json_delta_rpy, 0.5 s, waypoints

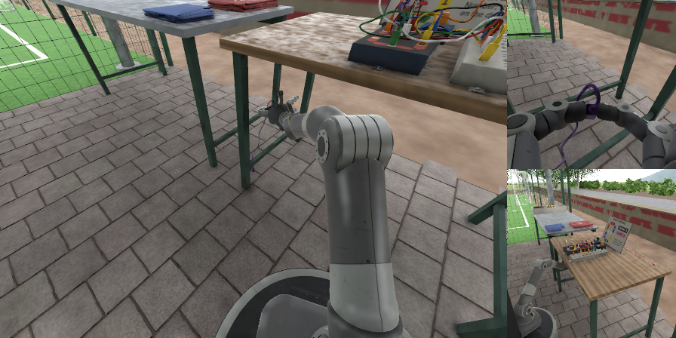R 880 358 492, 82 52 -24, 54 -84 3, 7, tips 0 -17 157, 30 125 157, 0 14 160, -30 119 162. Base. Head 17 46. Camera 17 181 968, 67 21 -72, 30 -96 0

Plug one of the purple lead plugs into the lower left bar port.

{"arm": {"position": {"x": 3.9, "y": 2.8, "z": 33.4}, "rotation": {"roll": 1.0, "pitch": -1.7, "yaw": 0.1}, "grip": 0.00, "thumb": {"thumb_x": 0.0, "thumb_y": 22.6, "thumb_z": -15.1}, "index": {"index_x": 0.0, "index_y": 1.5, "index_z": -1.1}, "middle": {"middle_x": 0.0, "middle_y": -36.1, "middle_z": -28.2}, "ring": {"ring_x": 0.0, "ring_y": 1.7, "ring_z": -1.1}}, "base": {"forward": -0.4, "left": 0.0, "turn_left": 0.0}}
